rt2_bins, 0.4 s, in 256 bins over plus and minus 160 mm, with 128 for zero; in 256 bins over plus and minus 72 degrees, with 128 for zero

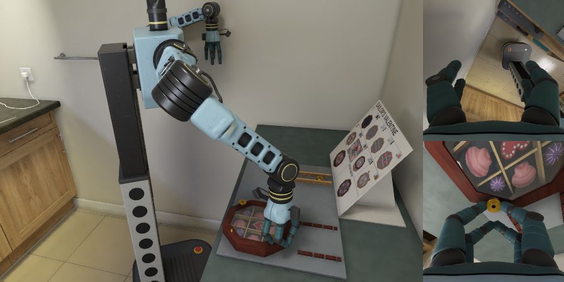R 270 -530 63, 4 -7 -100, 89 46 0, 18, tips 19 -17 131, 19 18 131, -19 6 127, -19 -5 127. L 322 358 376, 0 0 -100, 0 -100 0, 106, tips 19 61 131, 19 -61 131, -19 -61 131, -19 61 131. Base. Camera -32 -1072 662, 20 87 -44, 97 -24 -4

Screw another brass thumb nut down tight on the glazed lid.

0 130 129 128 128 128 143 208 129 115 133 127 149 137 128 138 133 128 118 133 128 128 128 128 128 128 13 128 128 128 128 128 128 128 128 128 128 128 128 128 128 128
